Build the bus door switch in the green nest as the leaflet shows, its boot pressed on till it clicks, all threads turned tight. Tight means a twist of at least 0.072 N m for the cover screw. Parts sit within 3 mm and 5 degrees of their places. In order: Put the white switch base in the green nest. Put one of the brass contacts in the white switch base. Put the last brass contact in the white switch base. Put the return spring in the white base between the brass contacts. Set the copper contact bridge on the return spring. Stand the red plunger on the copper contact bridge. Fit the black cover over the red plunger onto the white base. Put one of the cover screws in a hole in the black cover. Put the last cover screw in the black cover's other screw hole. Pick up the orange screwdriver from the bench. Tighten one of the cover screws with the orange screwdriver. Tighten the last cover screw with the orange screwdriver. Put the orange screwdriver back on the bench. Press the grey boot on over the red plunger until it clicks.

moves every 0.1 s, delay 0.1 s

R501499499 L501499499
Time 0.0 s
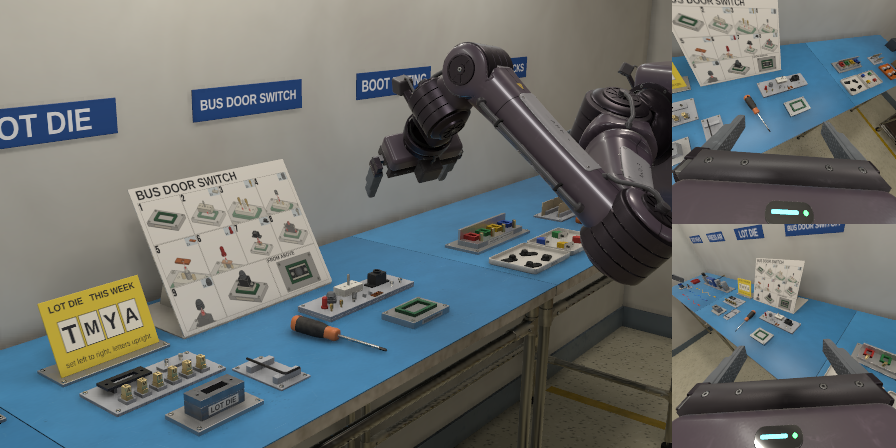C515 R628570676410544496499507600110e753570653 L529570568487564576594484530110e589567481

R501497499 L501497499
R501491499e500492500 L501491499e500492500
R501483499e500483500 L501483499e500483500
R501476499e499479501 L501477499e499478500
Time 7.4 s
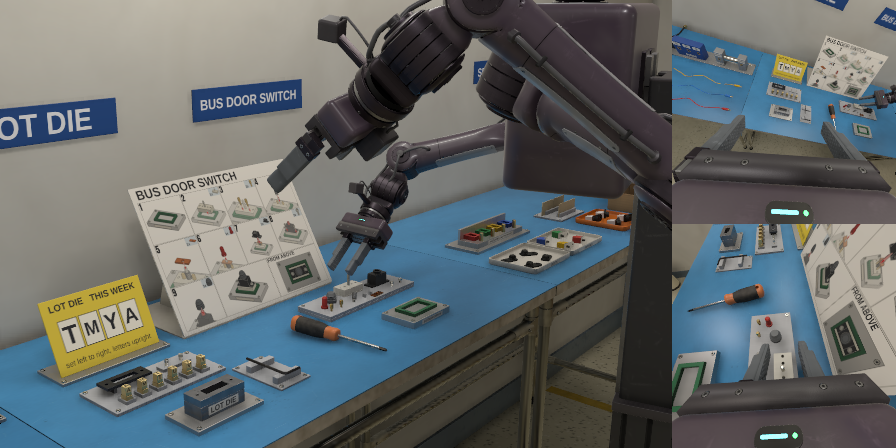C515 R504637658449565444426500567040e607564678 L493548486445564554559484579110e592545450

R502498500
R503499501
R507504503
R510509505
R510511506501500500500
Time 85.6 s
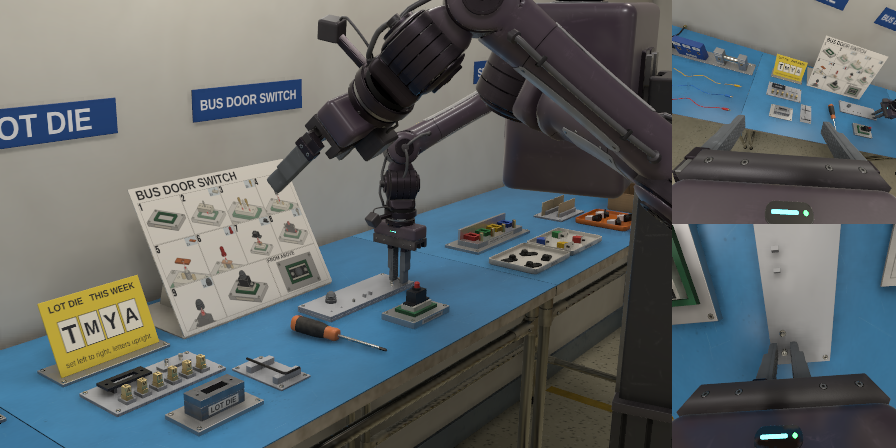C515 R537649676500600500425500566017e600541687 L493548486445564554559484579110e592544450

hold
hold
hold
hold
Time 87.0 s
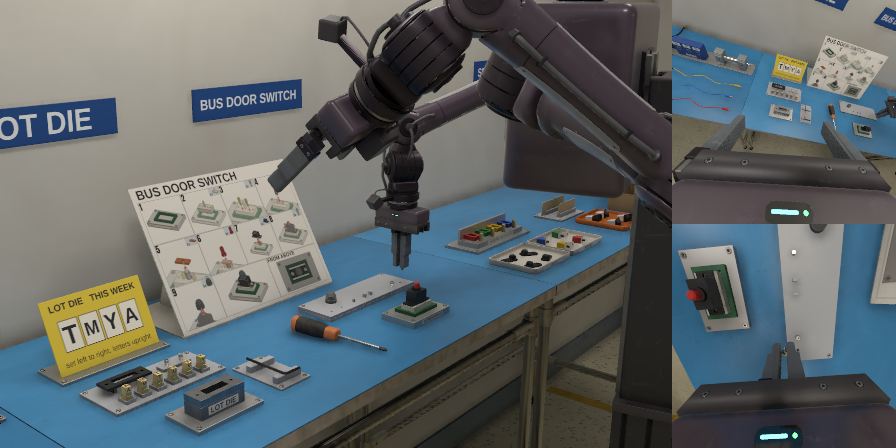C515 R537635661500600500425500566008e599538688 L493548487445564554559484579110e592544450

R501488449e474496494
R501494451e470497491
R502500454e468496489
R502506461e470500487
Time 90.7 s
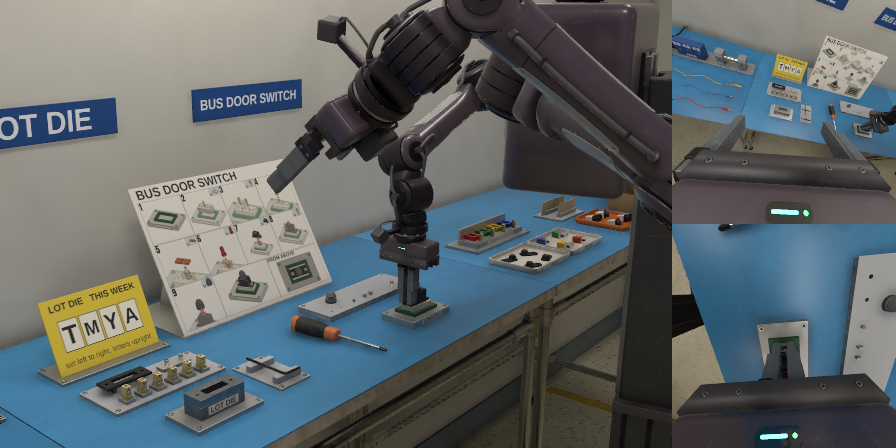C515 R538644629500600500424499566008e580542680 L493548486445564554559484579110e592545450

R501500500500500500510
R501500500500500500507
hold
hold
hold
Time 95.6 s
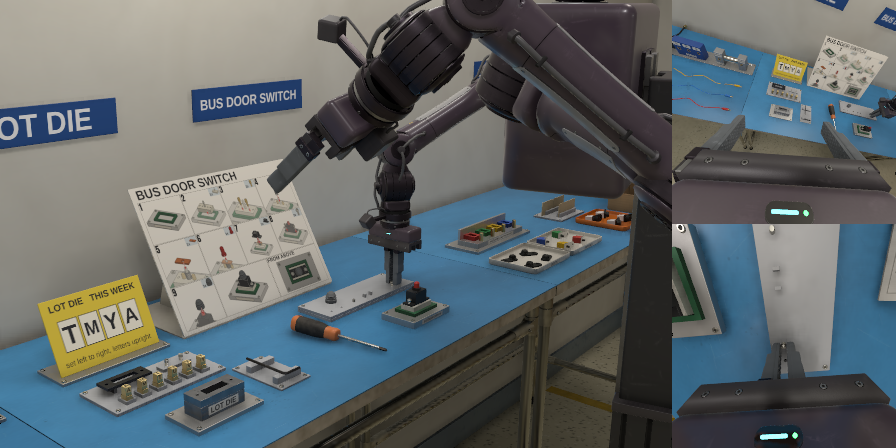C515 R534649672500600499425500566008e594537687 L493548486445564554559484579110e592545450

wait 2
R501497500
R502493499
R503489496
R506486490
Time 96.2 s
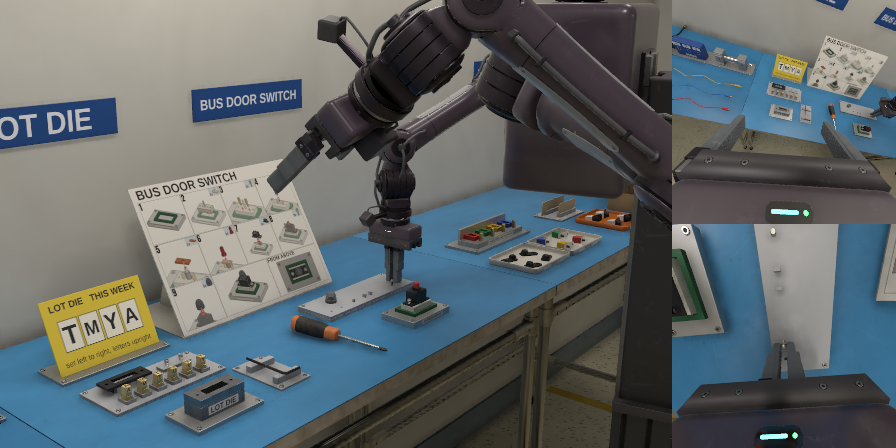C515 R535646671500600499425500566008e595536687 L493548487445564554559484579110e592544450

R509483482
R513483475
R516483468
R518484462
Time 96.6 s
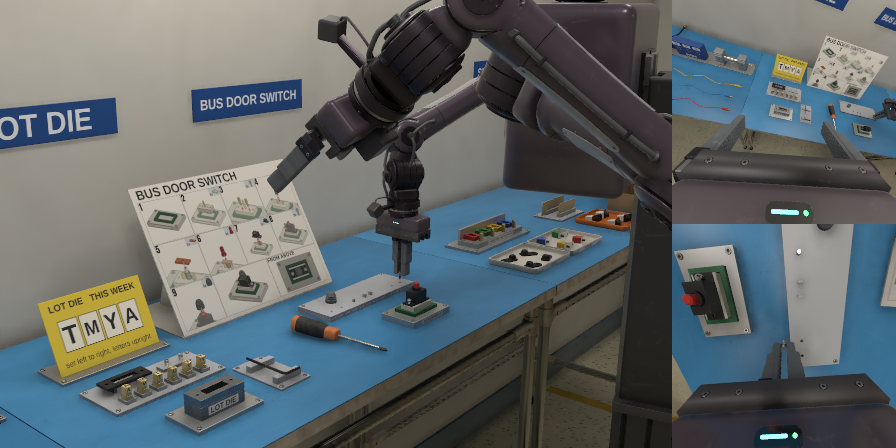C515 R539639661500600500425500566008e598534689 L493548486445564554559484579110e592545450

R518486461
R517489464
R515495468
R513502474
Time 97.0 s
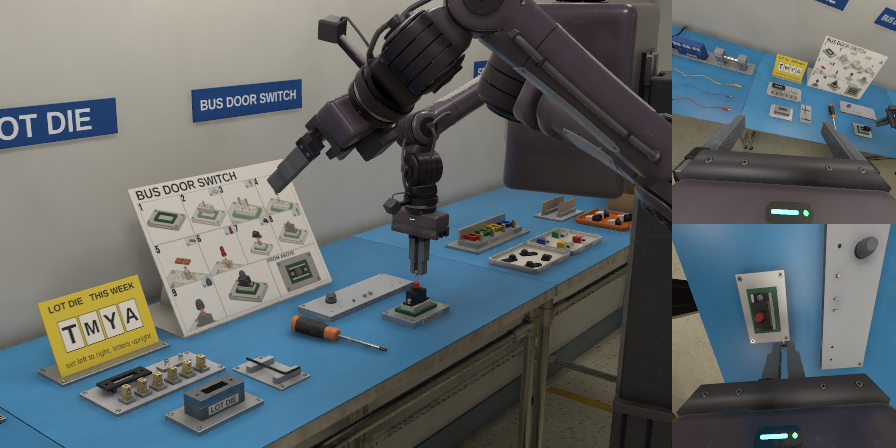C515 R546634645500600500425500566008e598535688 L493548486445564554559484579110e592544450

R508509485
R504513494
R502511499
R502507500
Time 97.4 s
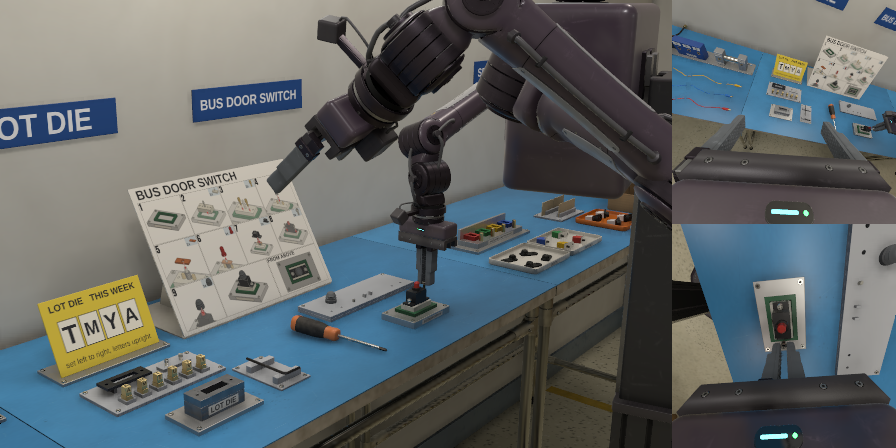C515 R548639641500600500425500566008e596537687 L492548486445564554559484579110e592544450

R501504501
R501502500
hold
R501500500
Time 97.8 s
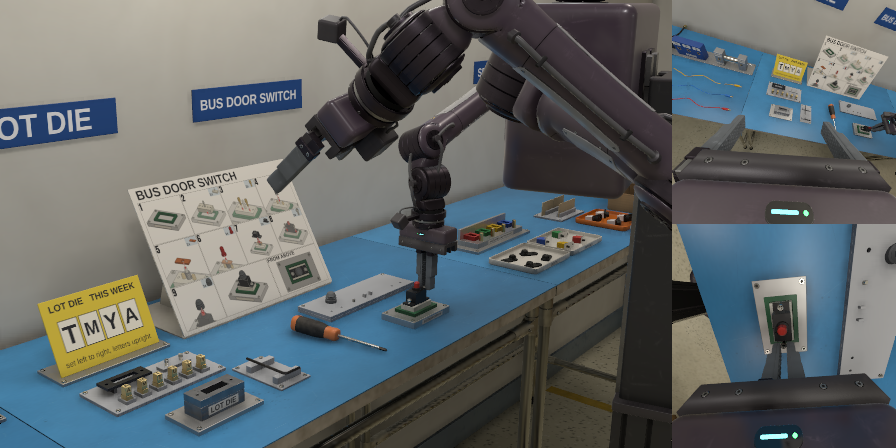C515 R548640641500600500425500566008e596538687 L493548486445564554559484579110e592544450

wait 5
R501501500
R500502499500499501500
R500503499
R501502499
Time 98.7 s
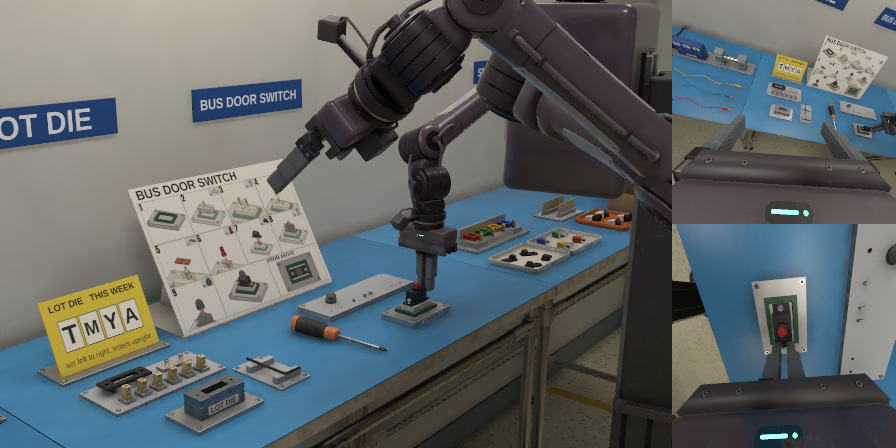C515 R548641640499600500424500566008e596539687 L493548486445564554559484579110e592544450

R501503500e497498500
R501503500
R501502500
R501502500
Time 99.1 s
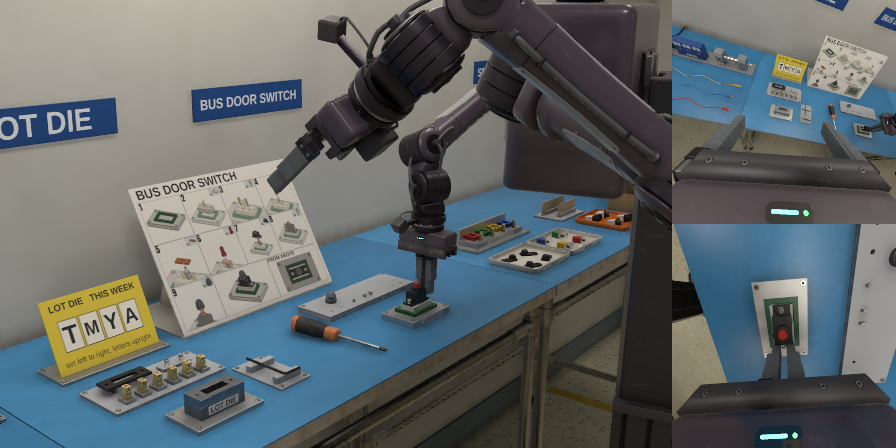C515 R548642640499600499424500565008e595538687 L493548486445564554559484579110e592545450

hold
hold
hold
R501501501
R501502501
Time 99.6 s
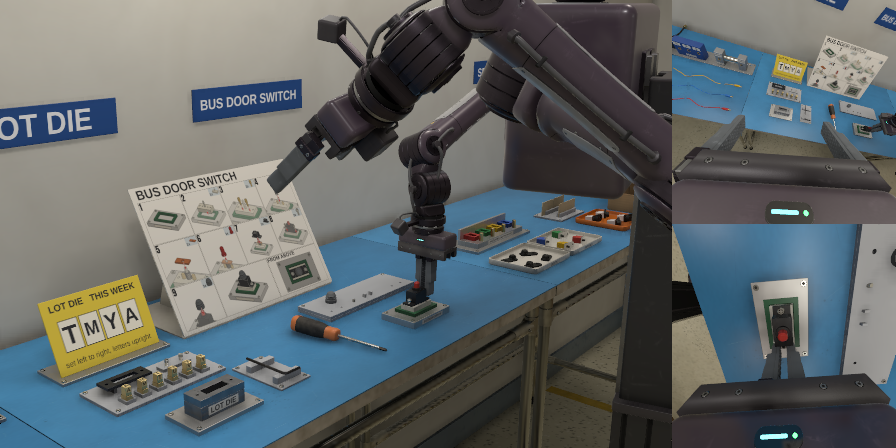C515 R548643640499600499424500565008e595539687 L493548486445564554559484579110e592545450

hold
R501501500
hold
hold
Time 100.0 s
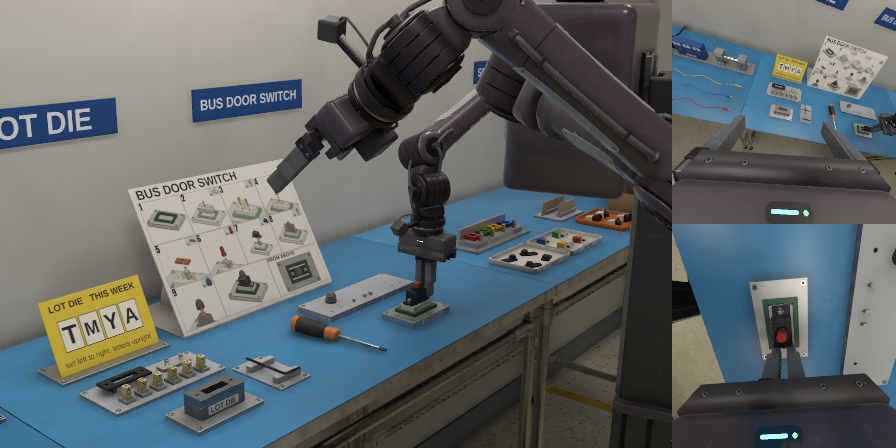C515 R548644640499600500424500566008e594539687 L493548486445564554559484579110e592545450

R502500500500500500510
R502500500500500500507
hold
R501500500
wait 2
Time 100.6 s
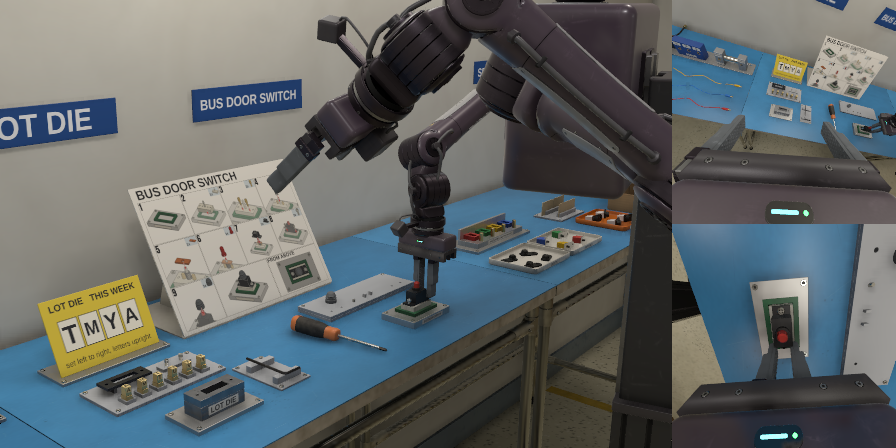C515 R548644640499600500424500566015e594539687 L493548486445564554559484579110e592545450

hold
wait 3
R501497500
R501493500
R501486500
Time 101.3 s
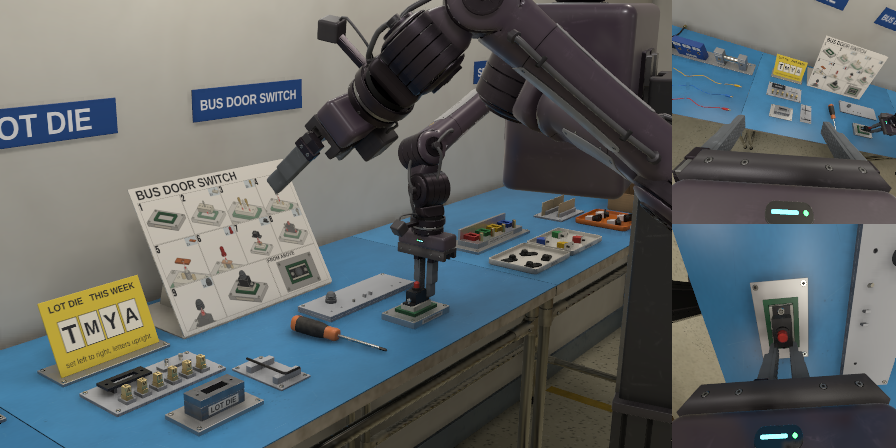C515 R548643640499600500424500565015e594538687 L493548486445564554559484579110e592545450

R500481500500501500532
R494480497500505500500
R487481493500510500500
R481485490500513500500
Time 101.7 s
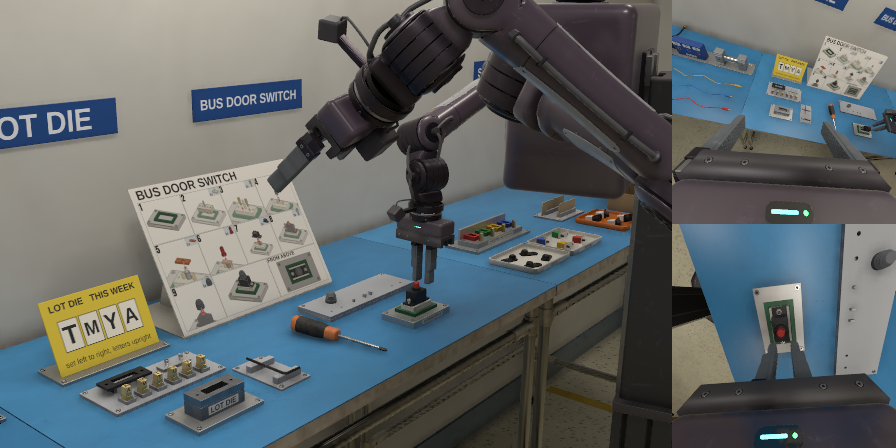C515 R544634639499600500430500571033e593536687 L493548486445564554559484579110e592545450

R477490488500516500500
R476493488500517500500
R476494488500517500500
R476496487499518500500e473495487
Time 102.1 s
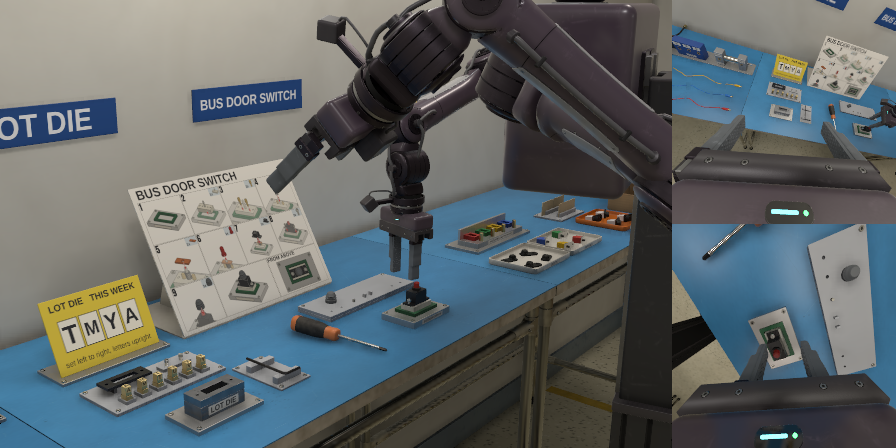C515 R533631634499600500450500586047e583536683 L492548486445564554559484579110e592545450

R476497487500518500500e472492486
R475498488500517500500e475498485
R475499488500517500500e478502485
R476500488500518500500
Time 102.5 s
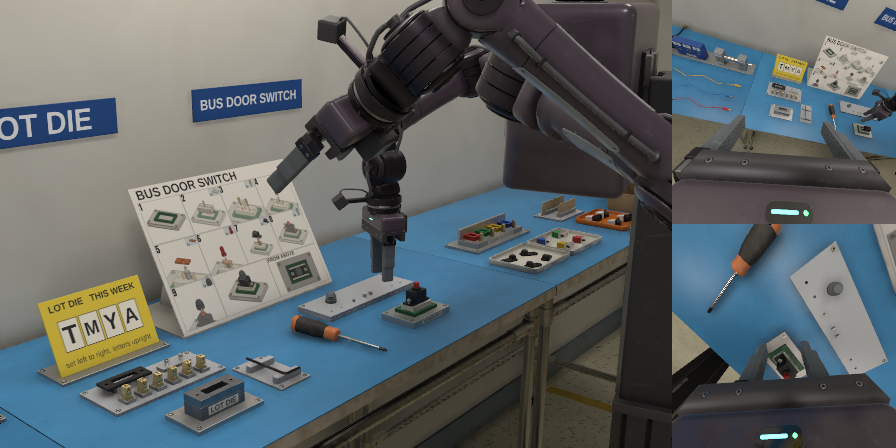C515 R522630628500600500475500597047e571535676 L492548486445564554559484579110e592545450

R476500488500518500500e478501482
R476501488500518500500e477495481
R475501488500517501500
R476502487500517501500
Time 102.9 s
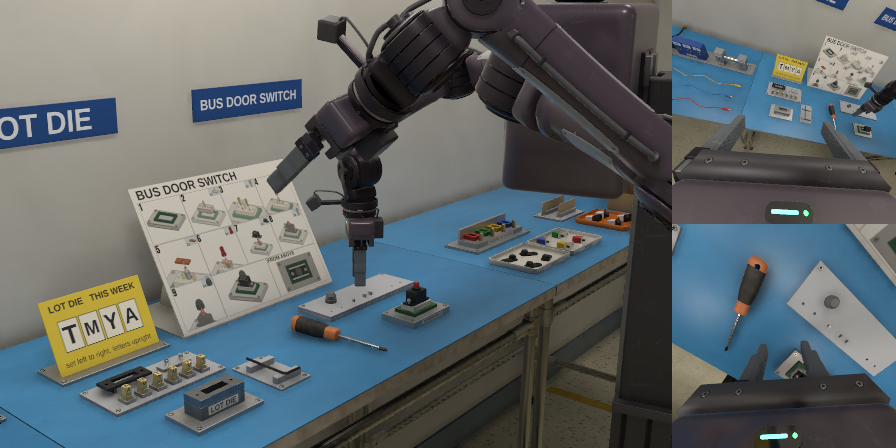C515 R510631623500600500502500600047e562535668 L492548486445564554559484579110e592545450

R476503487500518500500
R476505488500518500500
R476506488500517500500
R478506489500516500500
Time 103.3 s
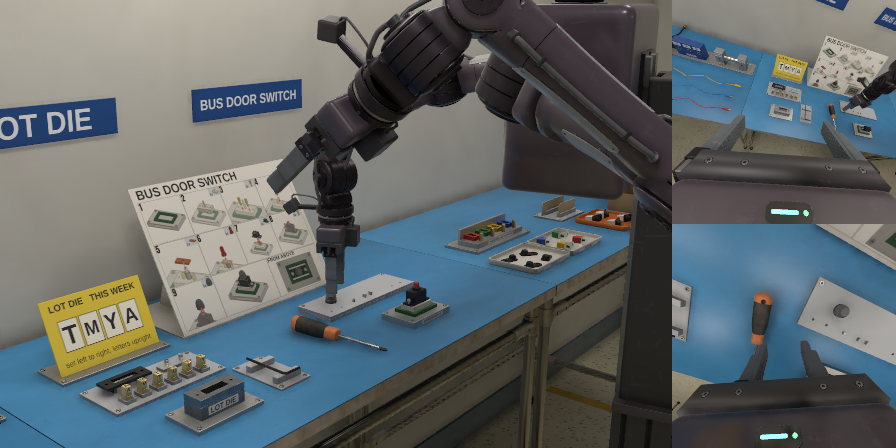C515 R499633617501600500529500596047e554538658 L492548486445564554559484579110e592545450

R480507490500515501500
R482509491500513501500
R486511493500510501500
R490512495500507500500
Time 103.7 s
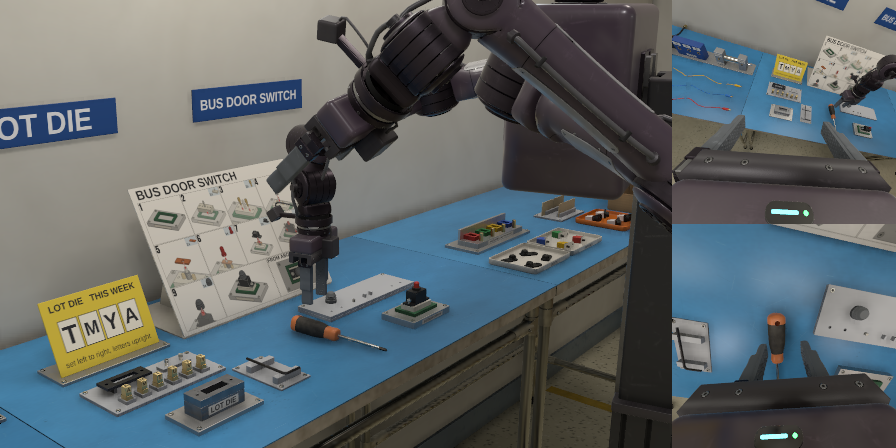C515 R491637613500600500547500588047e549542649 L492548486445564554559484579110e592545450

R494512497500505500500
R498510499
R501506500
R502503500
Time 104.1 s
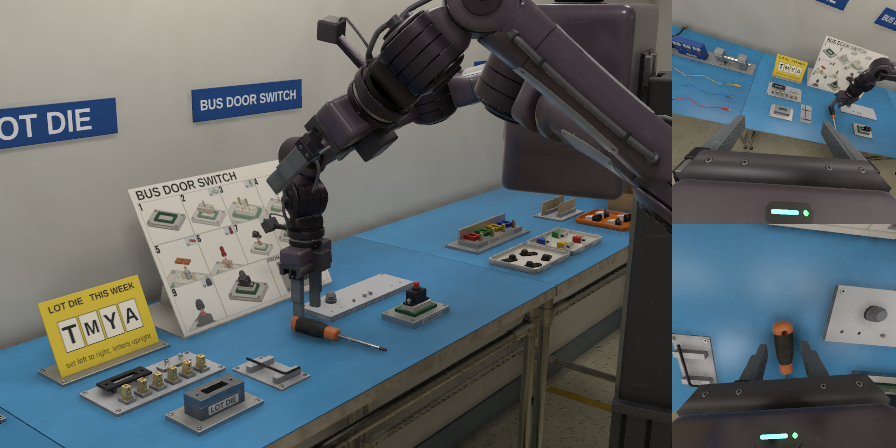C515 R488642612500600500551500586047e548544645 L492548486445564554559484579110e592545450

R502502501
hold
hold
hold
hold
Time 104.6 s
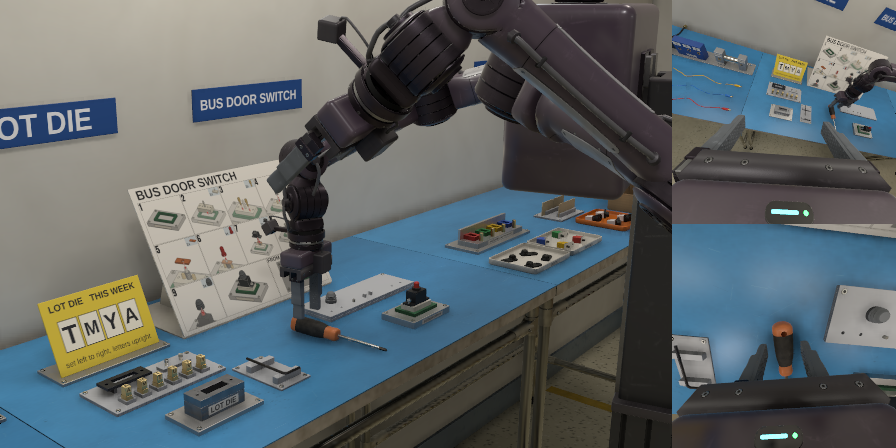C515 R489643612500600500551500586047e548545645 L492548486445564554559484579110e592545450

hold
R501502500
R501505500
R501509500500501501500
R500511500
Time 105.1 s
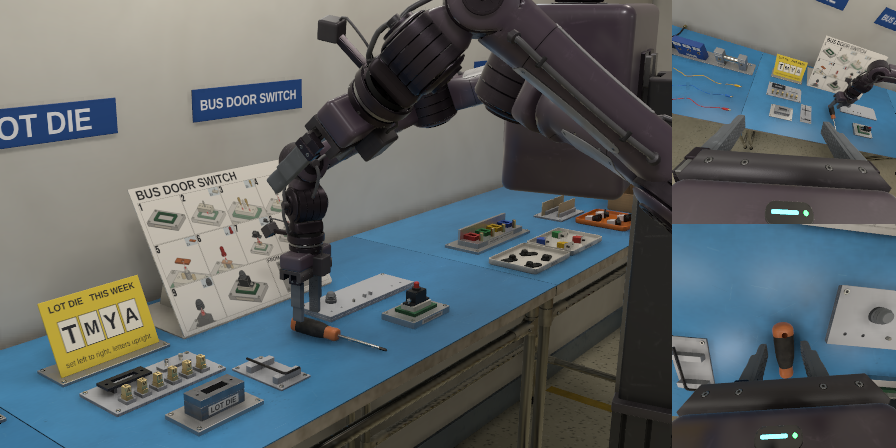C515 R488645612500600500552500586047e548546644 L493548486445564554559484579110e592545450

R500512500
R501512501
R501510500
R501508500
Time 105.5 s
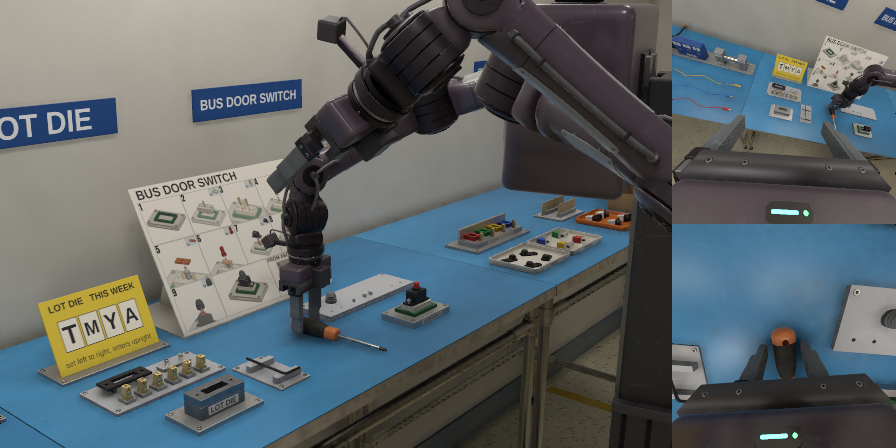C515 R488650612500600500552500586047e548549641 L492548486445564554559484579110e592545450

R501505501
R502502500
R502500500
R502500500500500500460
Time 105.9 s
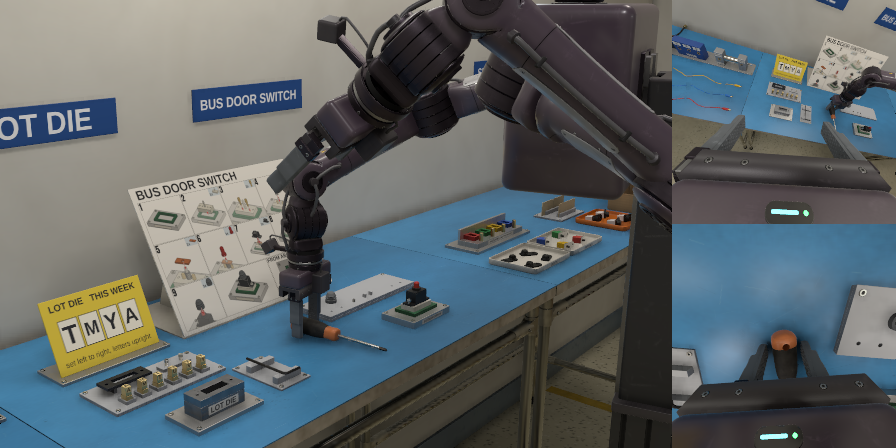C515 R488652612500600500552500586047e548549640 L492548486445564554559484579110e592545450

R502500501500500500460
R502499501500500500460
hold
R501499500
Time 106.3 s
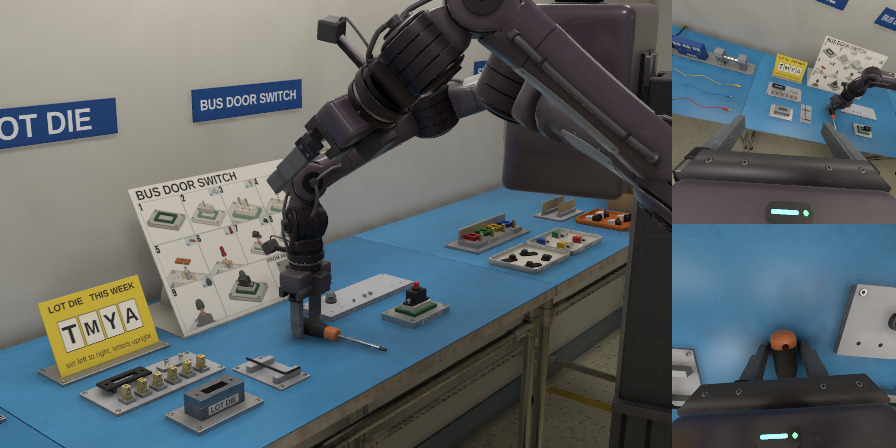C515 R488652612500600500552500586040e548549640 L492548486445564554559484579110e592545450

R501499500500500500460
hold
hold
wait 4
R502496500
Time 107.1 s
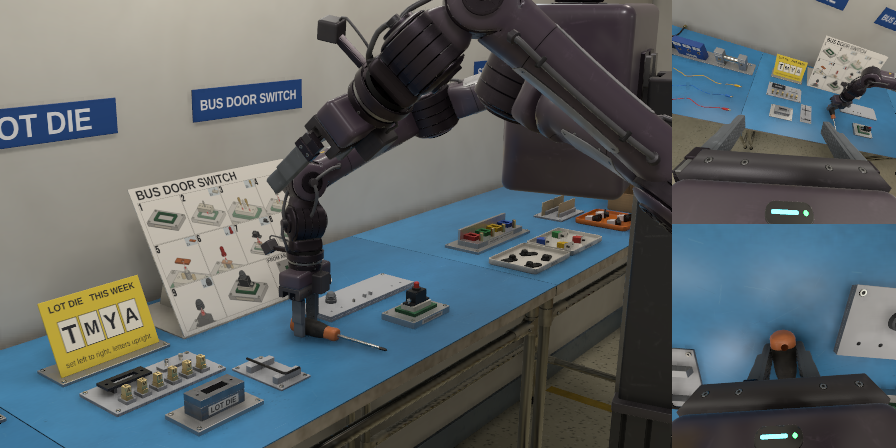C515 R488652612500600500552500586032e548549640 L492548486445564554559484579110e592545450

R502492500
R501485501500500501500
R502479502501499502500
R502472505503497504500
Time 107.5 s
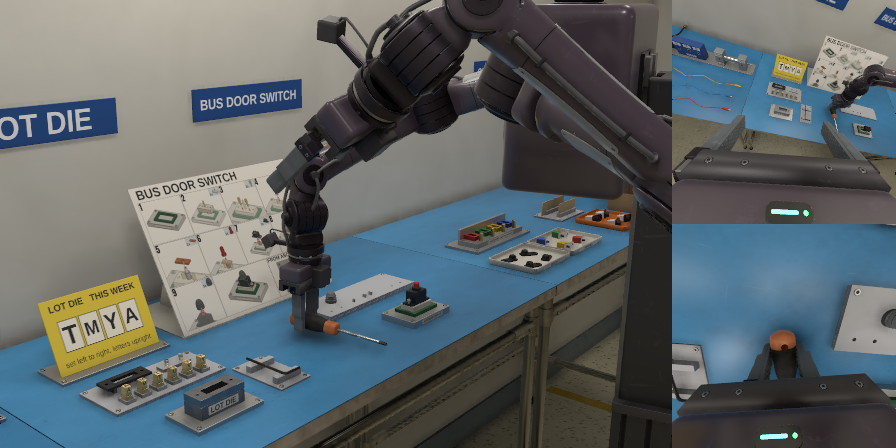C515 R488647612498600501551500586032e549547644 L492548486445564554559484579110e592545450

R501467506504494507500
R501462507506490511500
R503461508507488515500
R506462509506487517500
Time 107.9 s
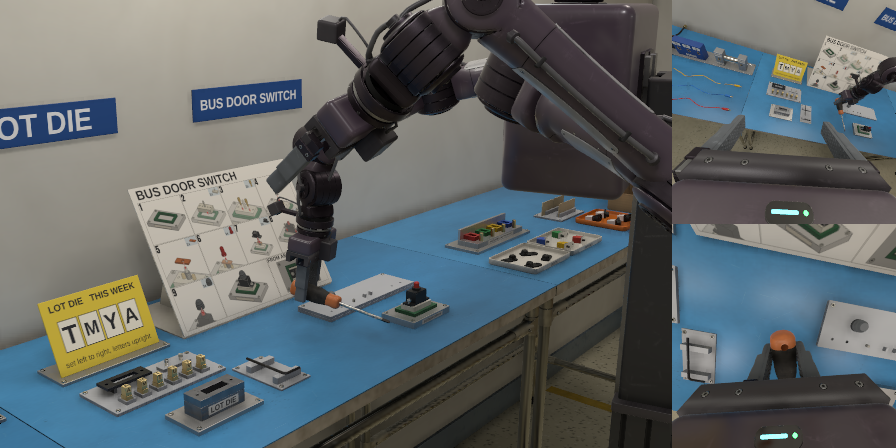C515 R488631615481598508539500592032e553538656 L492548486445564554559484579110e592545450

R509465509506486518500e520478533
R513468509505486518500
R516470508504486518500
R519472509503486518500
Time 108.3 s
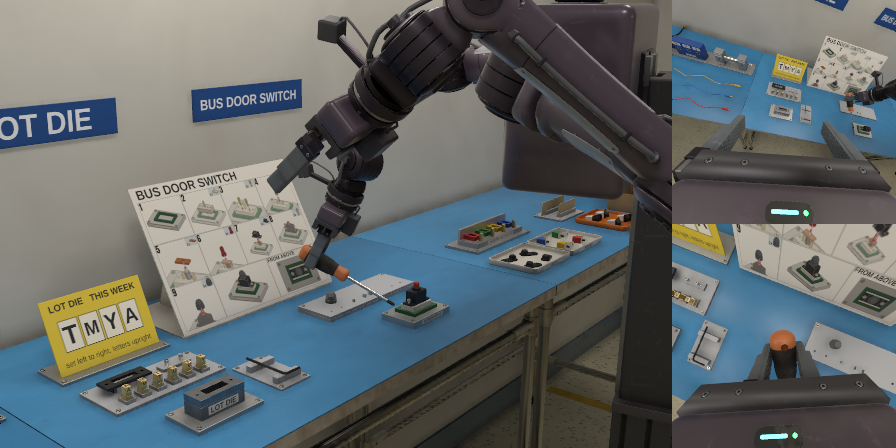C515 R493617619453588509519500598032e564529672 L493548486445564554559484579110e592545450

R521474510502486519500
R524478511501486519500
R526480512500487518500
R527482513498487517500
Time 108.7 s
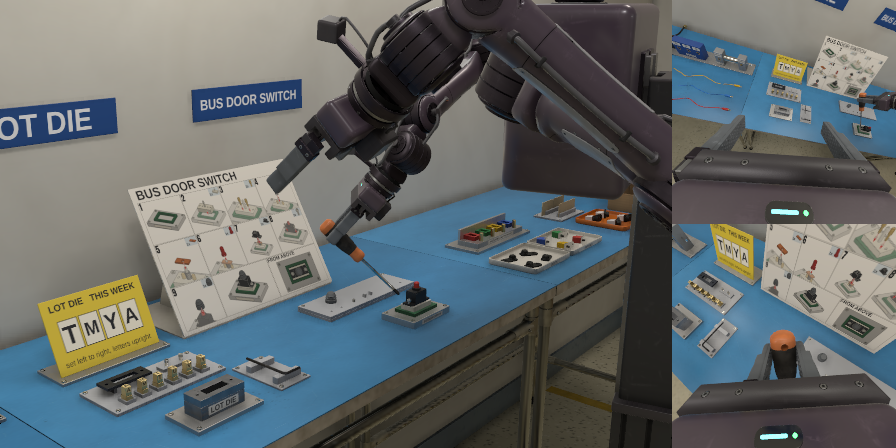C515 R502607623430571499499500600032e589526687 L493548486445564554559484579110e592545450

R526484514498487517500e578512517
R527485518498488518500e581516508
R530487522497487519500e582512498
R533489526496486520500
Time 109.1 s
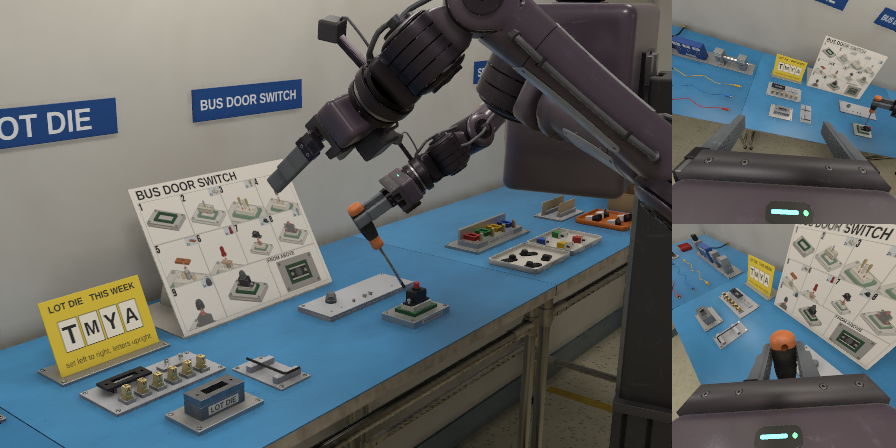C515 R515601631416551482480501598032e624531690 L493548486445564554559484579110e592545450

R534491530495486520500
R534495532494486519500
R534499533493486518500
R532502532493487516500
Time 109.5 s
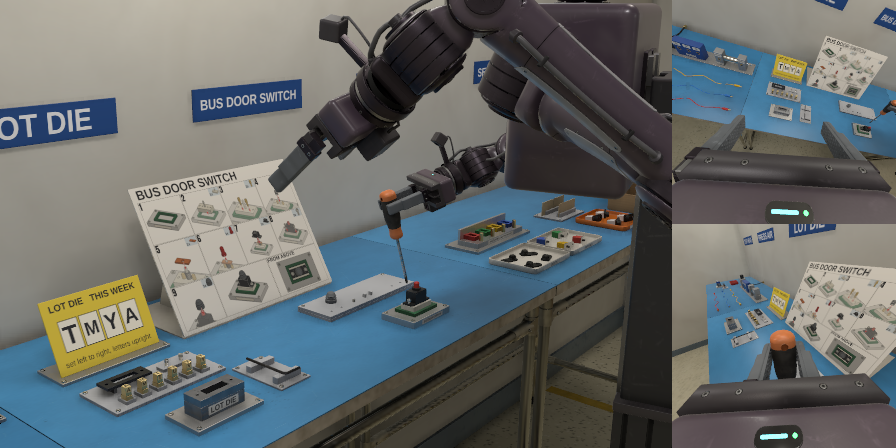C515 R530598645411523461460500592032e644528685 L493547486445564554559484579110e592544450

R528505531493489514500
R523507527493490512500
R519509523494491510500e481517505
R513510517496494507500
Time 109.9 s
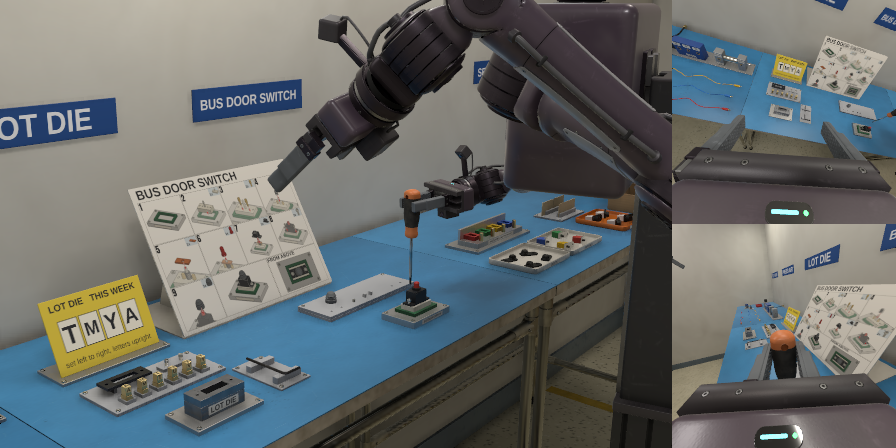C515 R540602657416503446446500584032e639532686 L493547487445564554559484579110e592545450

R509511511497496505500
R505509505498498503500
R503507501
R501503499
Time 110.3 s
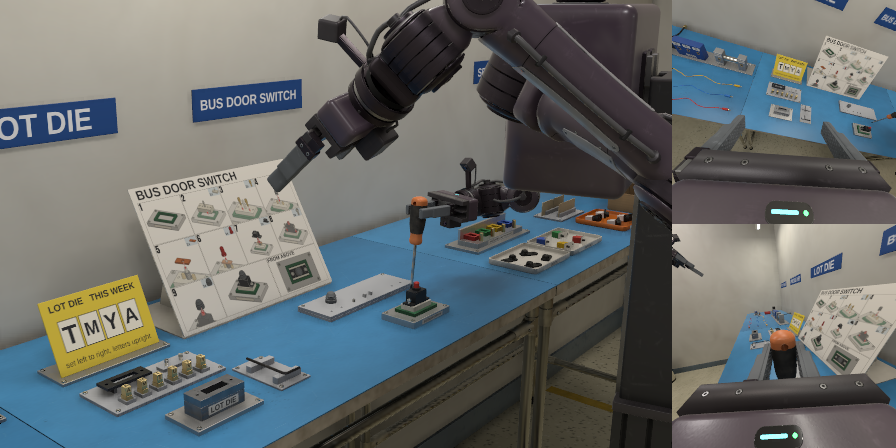C515 R543606661418497443443500582032e634538687 L493547487445564554559484579110e592545450

hold
hold
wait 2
R500503500500500501508
R499506499
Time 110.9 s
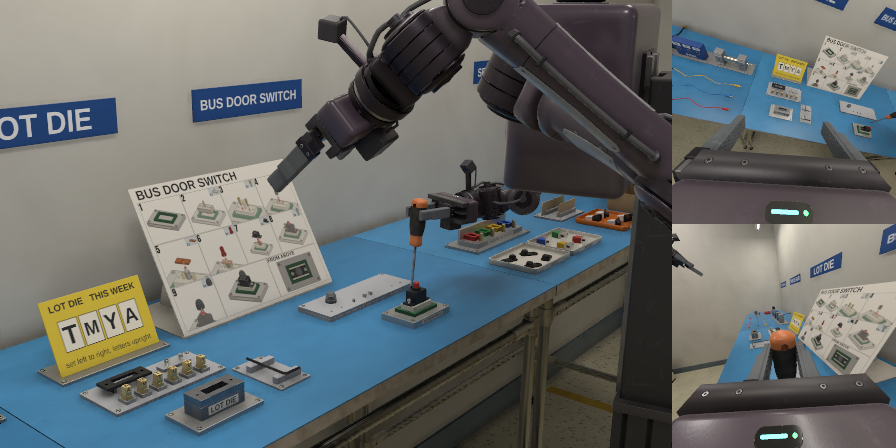C515 R543607661418497443443500582032e633539687 L493548487445564554559484579110e592545450

R499507499
R500506500
R501504499
R501503499
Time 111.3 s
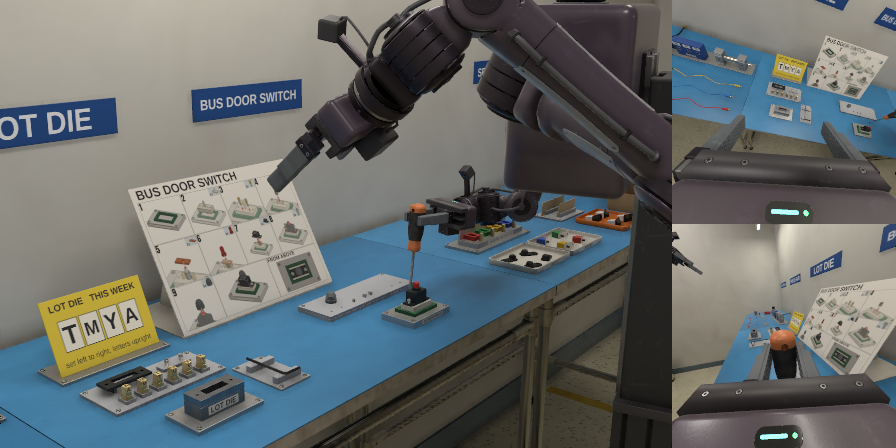C515 R542609661418496443443499582033e631542687 L493547487445564554559484579110e592545450

hold
hold
R501503500501500498500
R501504500502500496500
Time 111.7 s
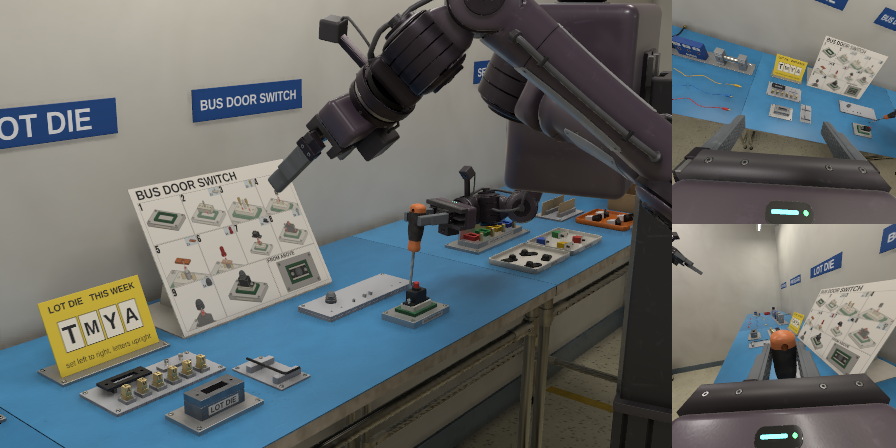C515 R542609661418497443443499582033e631542687 L493548486445564554559484579110e592545450

R501504500504500493500
R502505500506500490500
R502505500509500487500
R502505500511500484500
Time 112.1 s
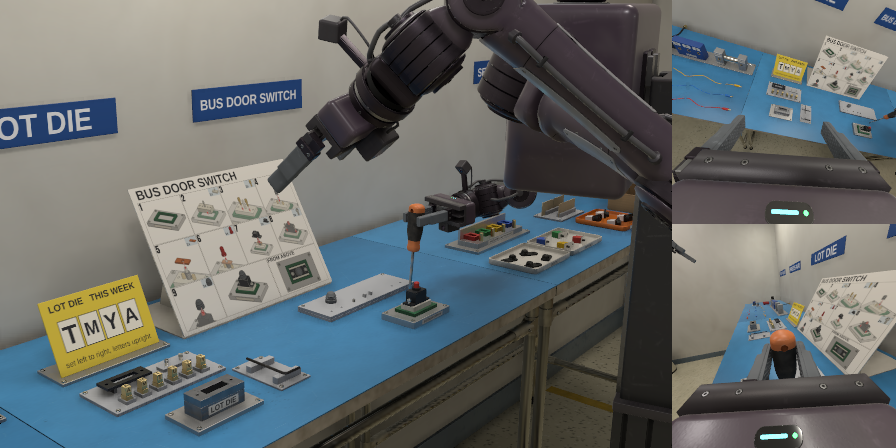C515 R541610661418512443443500582033e637533687 L493548486445564554559484579110e592545450

R502505500512500482500
R502504500513500481500
R503504499514500481500
R503503499514500481500
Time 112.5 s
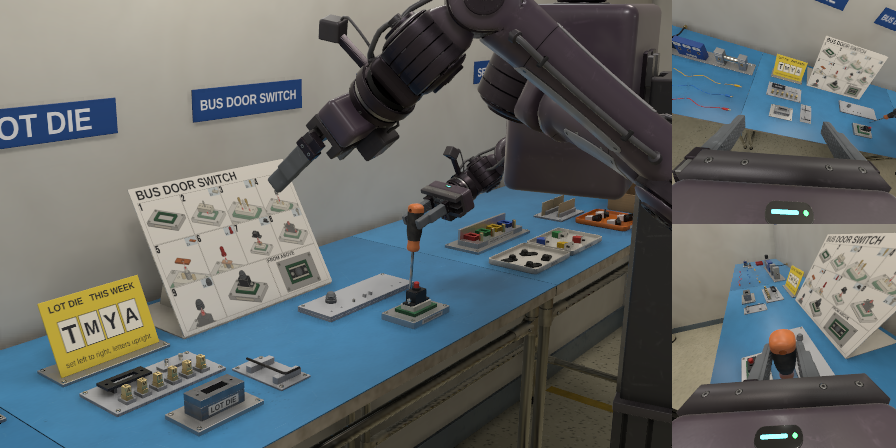C515 R542612661426544449443500582032e648526683 L493548487445564554559484579110e592545450

R502503500514500480500
R502502500514499480500
R502502500514499480500
R502502500513500480500
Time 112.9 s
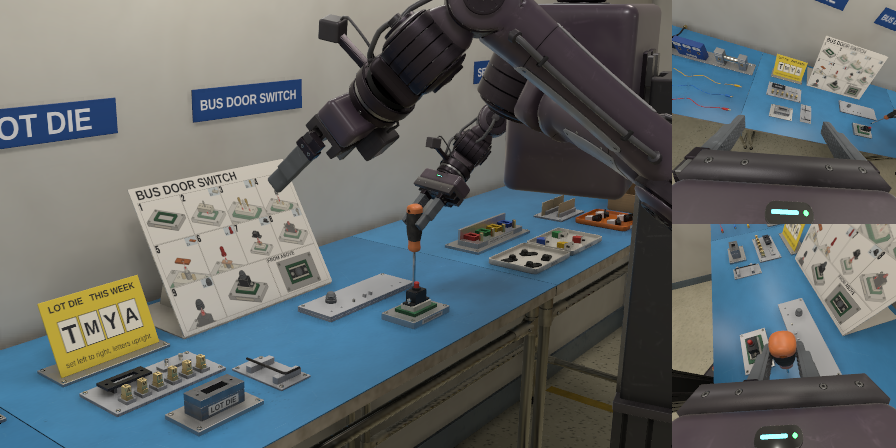C515 R542613661444573461443500582032e647525684 L493548487445564554559484579110e592545450

R502502500513500480500
R502501500514500481508
R502501500514500481500
R502501500513500481500
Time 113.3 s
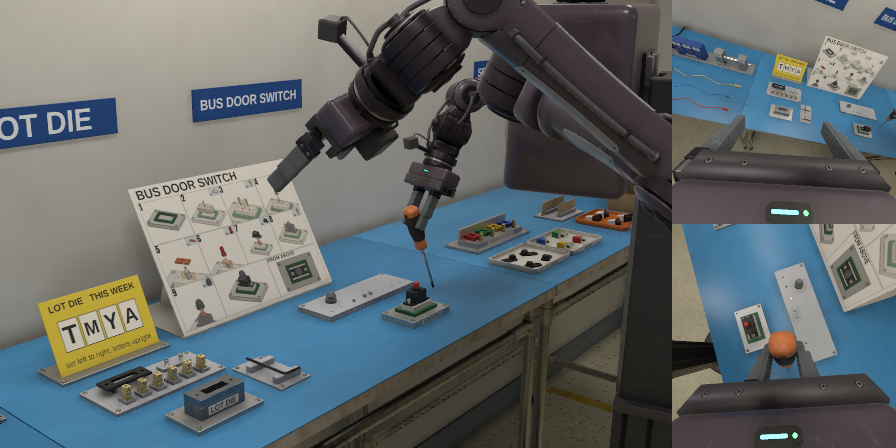C515 R543614661469593479443500582032e633526689 L493547487445564554559484579110e592545450

R502500500513500482500
R502500500512500484500
R502500499509500487500
R502500499507501490500
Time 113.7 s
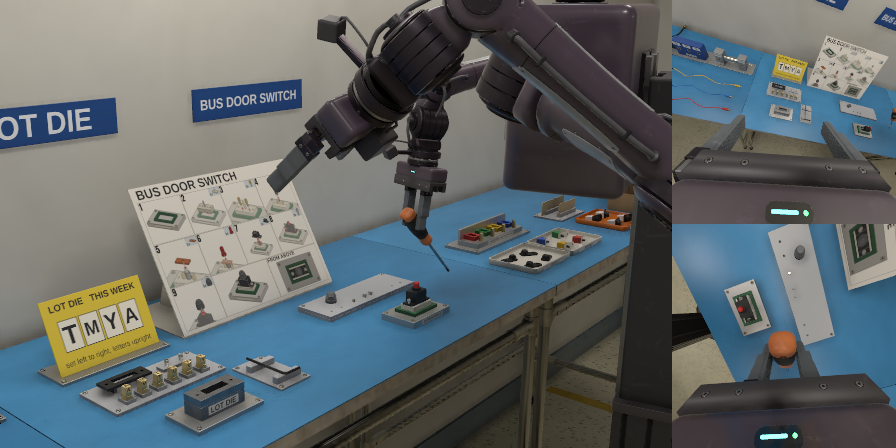C515 R543614661492600495442500582032e614525691 L492548487445564554559484579110e592545450

R503500500504501493500e477495499
R503500500503500496500
hold
hold
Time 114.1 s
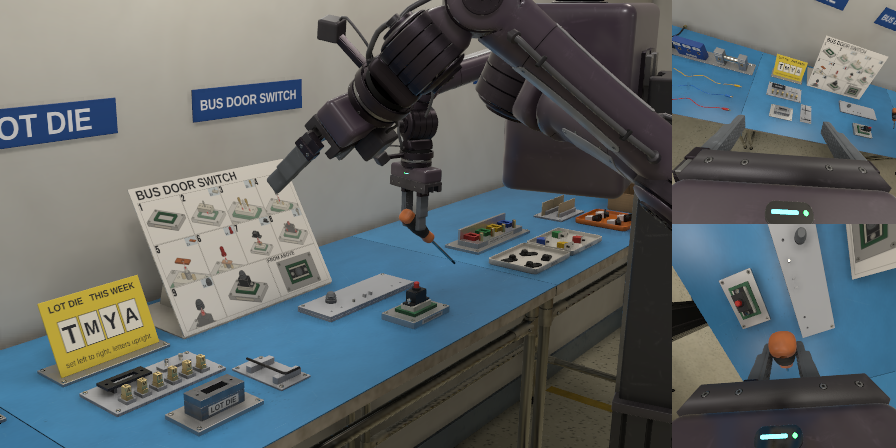C515 R543614661499600500443499582032e607524691 L493548486445564554559484579110e592544450

hold
hold
R501498500499500501500
R500496500498500502500
R500494499497500504500
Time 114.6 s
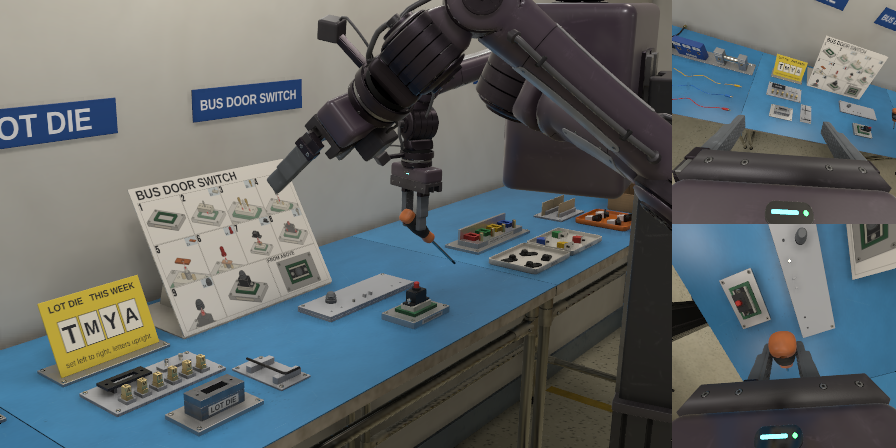C515 R543614661498600499443500582032e608524691 L492548486445564554559484579110e592544450

R500492498496500506500
R500490499494500509500
R499488499492500511500
R500487499490500513500
